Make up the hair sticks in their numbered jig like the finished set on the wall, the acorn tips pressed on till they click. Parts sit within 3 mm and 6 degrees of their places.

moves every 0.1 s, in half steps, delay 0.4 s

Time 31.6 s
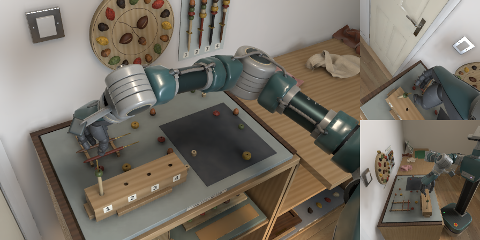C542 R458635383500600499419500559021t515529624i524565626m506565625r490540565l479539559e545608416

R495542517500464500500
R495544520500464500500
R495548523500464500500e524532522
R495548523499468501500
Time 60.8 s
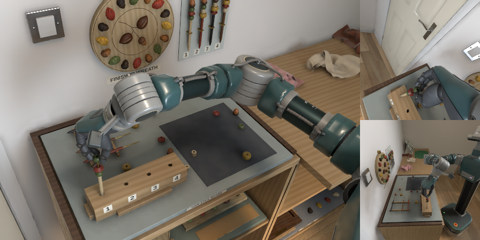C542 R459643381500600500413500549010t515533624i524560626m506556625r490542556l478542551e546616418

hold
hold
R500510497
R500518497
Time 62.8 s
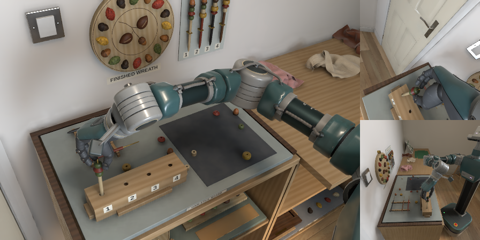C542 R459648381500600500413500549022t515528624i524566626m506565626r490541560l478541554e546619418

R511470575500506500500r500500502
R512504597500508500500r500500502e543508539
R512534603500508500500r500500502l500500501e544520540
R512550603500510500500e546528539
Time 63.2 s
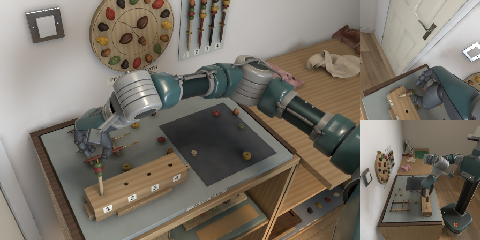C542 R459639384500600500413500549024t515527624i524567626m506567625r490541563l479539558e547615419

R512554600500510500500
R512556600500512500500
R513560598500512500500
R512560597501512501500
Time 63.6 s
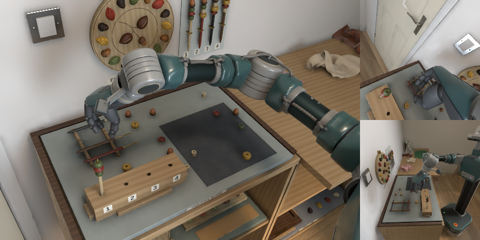C542 R462644405500600500416500554024t515527624i524567626m506567625r490540565l479539560e555618426

R512558597503512500500
R512558597501512499500e526524513
R513556598500510500500e522518512
R512554600501510501500
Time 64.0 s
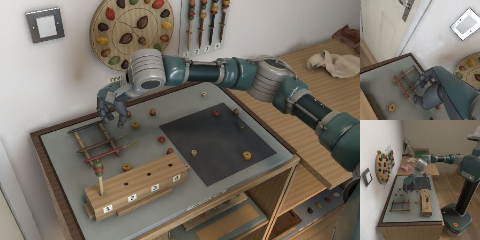C542 R464656425500600499421500561024t515527624i524567626m506567625r490540566l479539560e563625432

R512552597501510501500
R511548589501508501500
R509536579501506501500
R509526565
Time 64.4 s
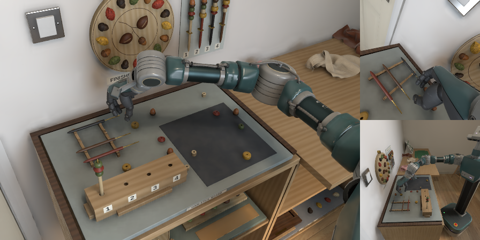C542 R466668446500600499426501567024t515527624i524567626m506567625r490540566l479539560e568629434

R506516544
R504508520
R502500504
hold
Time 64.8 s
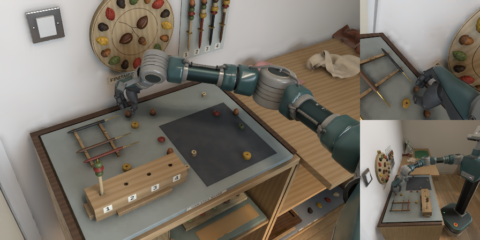C542 R467676463500600500429500570024t515527624i524567626m506567625r490540566l479539560e568633434

R500496497500500500500
hold
hold
hold
hold
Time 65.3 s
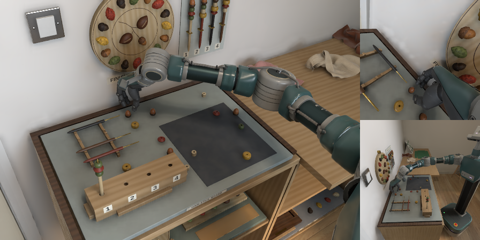C542 R468677466500600500429500570024t515527624i524567626m506567625r490540566l479539560e568634434

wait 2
R496514496
R490530496
R490538496
R497530497t500503500i500496500m500497500
R503522497t500505500i500494500m500495500
R503512497t500505500i500494500m500495500
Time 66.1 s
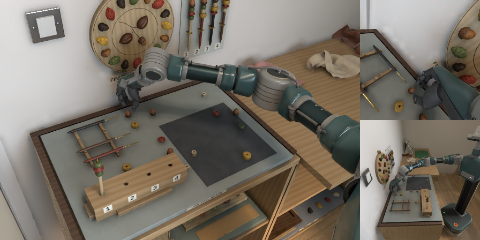C542 R467679466500600500429500570024t515527624i524567626m506567625r490540566l479539560e567635433

Rt500505500i500493500m500494500
Rt500504500i500493500m500495500
Rt500499500i500499500m500494500
Rt500503499i499497499m500499499
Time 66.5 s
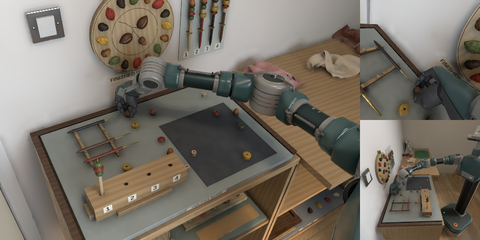C542 R466685466500600500429500570018t515530624i524562626m506563626r490540566l479539560e566637433

Rt501509497i498496498m500498498r500500499l500500499
Rt501513496i499494498m500498498r500500497l501500497
Rt501510497i499495498
Rr500500497
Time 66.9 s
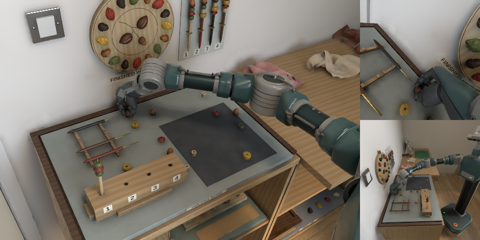C542 R466685466500600500429500570013t515531625i525559626m506559626r490540566l479539560e566637433

Rt501508498r500500497l501500497
hold
Rr500500497
Rr499500497l500500498
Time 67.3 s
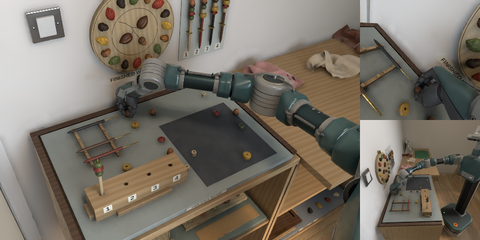C542 R466685466500600500429500570011t515533624i524558626m507559625r490540563l479539557e566637433

hold
R501494499
R501486499r500501499l500501499
R501468496e499482501
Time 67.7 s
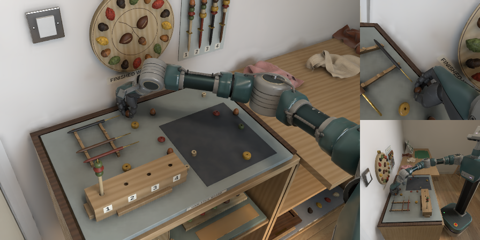C542 R466685466500600500429500570011t515533624i524558626m507559625r490540559l479539554e566637433

R501448487e500472503
R498426466500498500500r500501499l500501499
R497416446500494500500
R495416425500492500500
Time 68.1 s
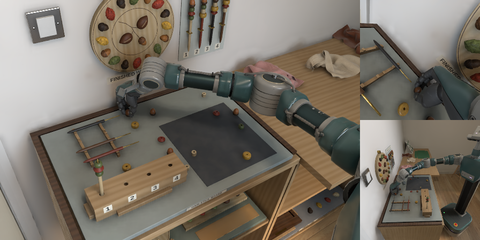C542 R466683466500600500429500570011t515533624i524558626m507559625r490541558l479540553e566636433

R494422414500492500500t502508498r500502499
R493430404500490500500
R494434400500490500500t502509497m499496498l500501499
R494440397499490499500t501511497i499494498m499495498e483468490
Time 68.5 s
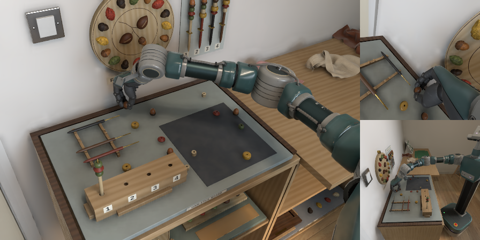C542 R466667457500600500427500568011t515533624i524558626m507559625r490541557l478541552e567629434

R493444394499488499500
R492448393500488500500t501511497i499493498
R493452391500488500500
R495456390500488500500i498493498
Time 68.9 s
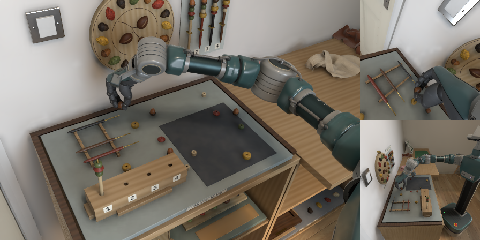C542 R464654437500600500422500563011t515533624i524559626m506559625r490543556l478542551e565624433

R493458388499488499500e466472475
R493462386500490500500e460472469
R493466388500492500500
R493474394500492500500
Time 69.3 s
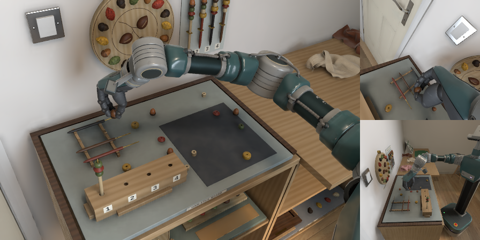C542 R463644416500600500417500556010t515534624i525558626m506559625r490543556l478542551e560619430

R494480405499494499500
R496488421
R497494438
R498498466
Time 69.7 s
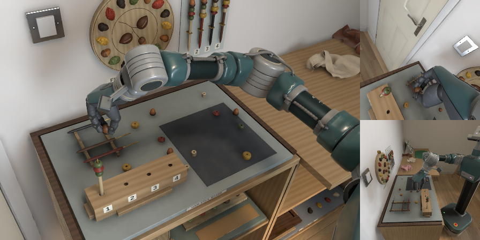C542 R462638394500600500414500551010t515534624i524558626m506559625r490543556l478542551e552614423

R499500486
hold
hold
hold
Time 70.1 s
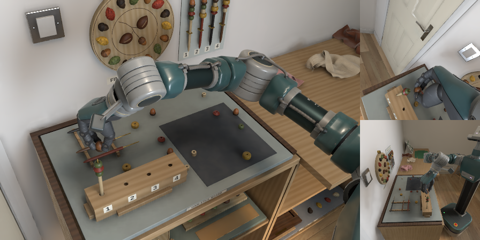C542 R461636381500600500413501549010t515534624i524558626m506559625r490543556l478542551e546613418

hold
R501500499
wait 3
R497510492
R492518488501500501500
R494520489
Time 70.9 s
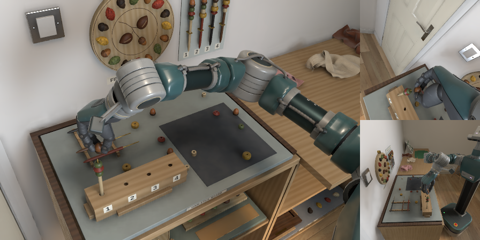C542 R461636381500600499413501549010t515534624i524558626m506559625r490543556l478542551e546613418

R497514494
R501512499
R501512499
Re501498501
hold
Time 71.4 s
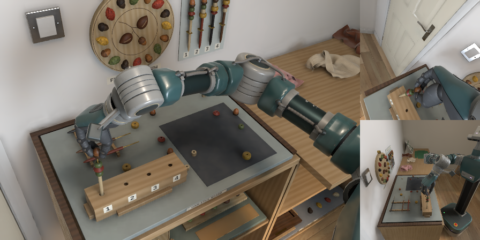C542 R460640380500600500413500549010t515534624i524558626m506559625r490543556l478542551e545615417

hold
hold
R500502494t501516495i498490496m500493497
R498506493t501518494i498489496m500492497
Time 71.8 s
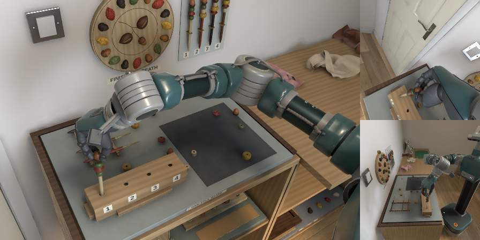C542 R460642380500600500413500549010t515534624i524558626m506559625r490543556l478542551e546615418

R498510493m500492496
R498510496
R500510497t502512496i498493497m500494497
R501514499t502514496i498492497m500493497
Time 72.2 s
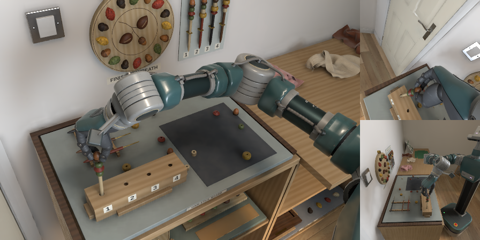C542 R459642380500600500413500549009t514534624i524558626m506559625r490543556l478542551e545615418

R501516499t502516495i497491497
R501516499t503518494m500492497
hold
hold
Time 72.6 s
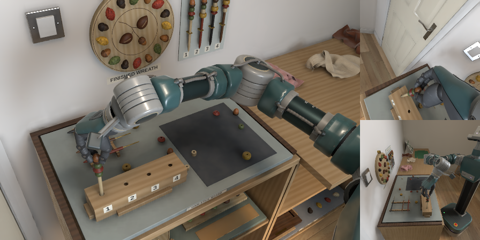C542 R459643380499600500413499549009t514534624i524557625m506559625r490543556l478542551e545616418

R500506497t503516495m500493497
R501498496t503514495i499492497
R503492497t503513496m500494497
R503488497i499493497
R503484497t503512497
R503488497
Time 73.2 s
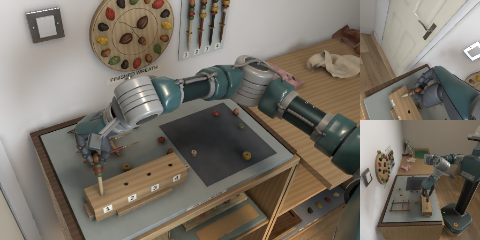C542 R459643380499600500413499549010t513534624i524558626m506559625r490543556l478542551e545616417

Rt502512497i498494498m500495498
hold
R500498497t502512496
hold
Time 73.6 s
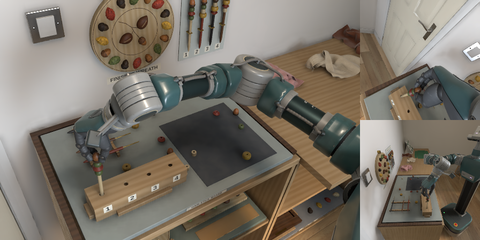C542 R459641380500600500413500549010t514533624i524557625m506559625r490543556l478542551e545615417

hold
R500504497497500492500
R497510497494500486500t502510497m500496498
R496512496494498489500t501509498i499495499
R498510496t501508498m500497499
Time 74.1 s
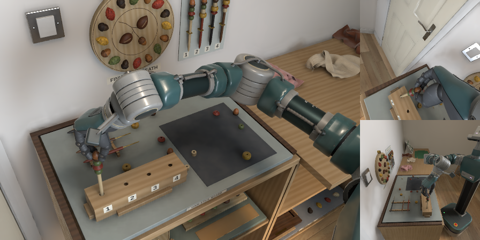C542 R459641380500600500413500549010t515533624i524558625m506559625r490543556l478542551e545615417

hold
R503502497
R501502499t501508498i499496499l501500501
Rm500498499r499499501l501499501
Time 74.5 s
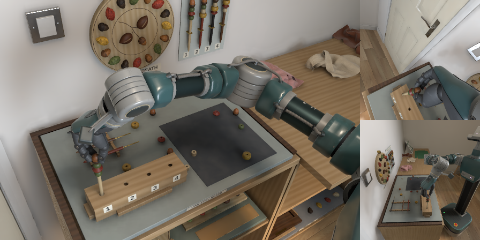C542 R458643379506600496413507549011t515532625i524558626m506559625r490543556l478542551e544615416

Rt501507498
hold
Rt501506499i499497499
Rt500502500i500499500m500499500
Rt500499500i500501500m500501500
Rt500499500i500502500m500502500
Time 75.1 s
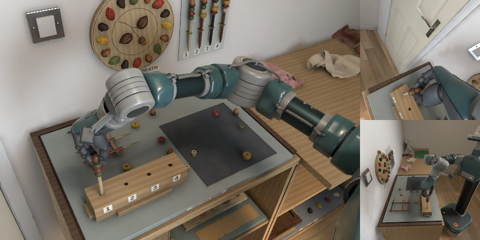C542 R459643380506600496413507549012t514531625i525558626m506559625r489542557l478541552e544616416

R501502496t500498500i500502500m500503500
Rt500498500i500503500m500503500
Rt500495499i500507499m500506500r500500501l500500501
Rt501496499i499507499r501498503l500499504
Rt501498500r501498506l500499503
Ri500502500m500501500l501498503
Rt500501500r500500504l501498503
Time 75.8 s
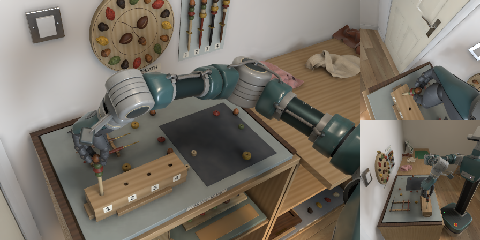C542 R459643380506600496413507549019t514529625i524562626m506563625r489542557l478541552e544616416

Rr500500503
Ri500499500l500500502
Rr500500502
Rl500500501
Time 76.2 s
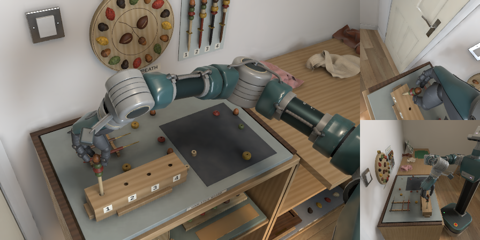C542 R459643379506600496413507549025t515527625i524567625m506567625r490540564l479538557e544616416

R501494499t500503500i500498500m500498500l500500502
R500474500i499499500m500499500l500500501
R500452506499502501500t501506499i499498500m500498500r500500498l500501499
R502456534495508509500t500499500i500501500m500501500r499500500l500501500
R502480566488514516500t500503499i500498500m500498500r500500499l501500500e536506538
R503516583481520521500t500499500r500500501e554530554
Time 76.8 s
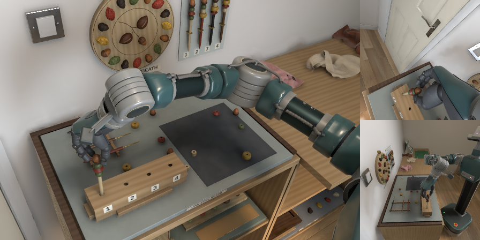C542 R459642380506600496413507549021t515529624i524565625m506565625r490540566l479538559e544615416

R502538578480522522500t500502500i500499500m500499500e555548553
R503550568481522524500t500505499i500498499m500498499r500500498l500501498
R503550559481522524500t500499500i501500500m500499500r500500501l500500501
R503554554480522525500t500501500i500499500r499500500l500500501
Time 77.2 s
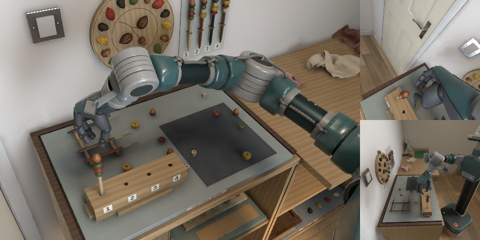C542 R458637391496599489417503556018t515531624i523564625m506564625r490540565l479539559e550615422

R502556551480522525500t500502500i500498500m500498500r500501498l500500498
R502558551481522524500t500498501i500500501m500500501r500500501l500500501
R504560549481524524500r500500501l500500501
R504566547480524525500
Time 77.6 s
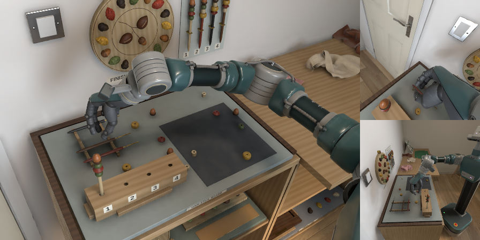C542 R458647404477595477427499568015t515533624i524563625m506563625r490540566l479539559e561627431

R504572547480522525500i500501500m500501500e547556510
R502576542483520522500e546552506
R503576535485518519500e537550501
R502568521491512513500
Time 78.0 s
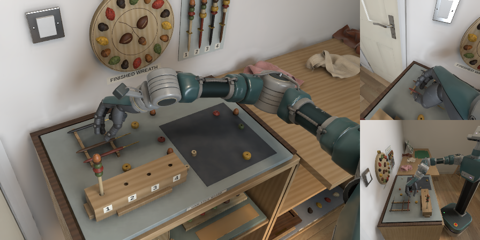C542 R457659414457585469439498579017t515531624i524563626m506563626r490540566l479539560e571639435

R502552513495506506500
R500528503
hold
hold
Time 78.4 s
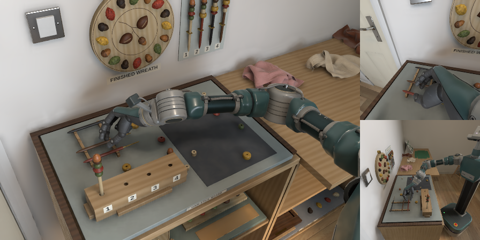C542 R457674422443575466449500586018t515531624i524564626m506564625r490540566l479539560e579649435

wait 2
R500514497
R500528497
R500534497
R500526497t500503500i500496500m500497500
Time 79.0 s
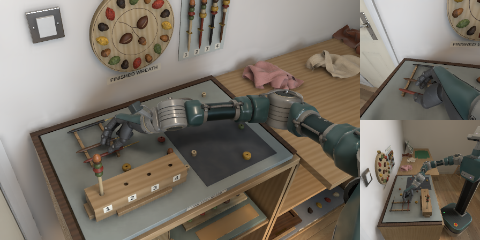C542 R457678423442574466450500586018t515531624i524564626m506564625r490540566l479539560e579651435

R503518497t500505500i500494500m500495500
R501512499t500505500i500494500m500495500
R501504499t500505500i500493500m500495500
Rt500505500i500493500m500495500
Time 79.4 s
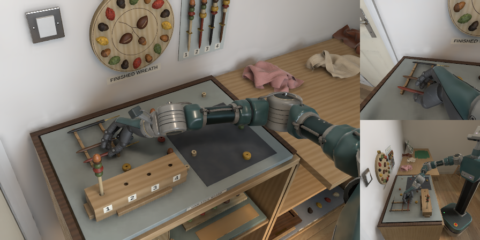C542 R457683422442574466450500586018t515531624i524563626m506564625r490540566l479539560e579654434

Rt500501500m500495500
Ri499499499m500494500
Rt500504498i499494498m500499499
Rt500510498i498493498m500499499r500500499l500500499
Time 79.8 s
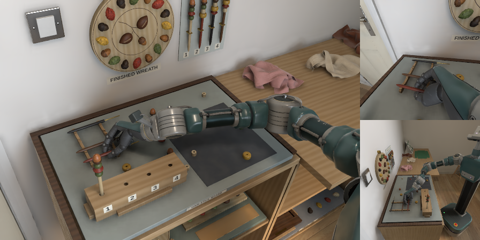C542 R457685423442574466450500586007t515536625i524557626m506558626r490540566l479539560e579655434

Rt501514496i498491498m500498498r500500497l501500497
Rt501515496i497491497m500496498
R500502497t501514495i497490496r500500497
Rr500500497l501500497
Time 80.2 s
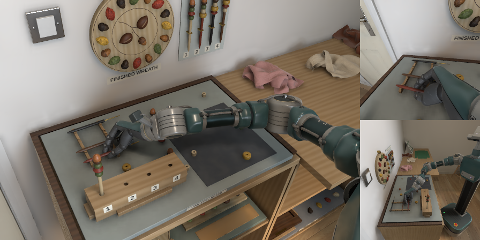C542 R457685423442574466450500586004t515536625i525555626m506554625r490540566l479539560e579655434

hold
hold
R500496497m499497498r500500497l500500498
R500490497
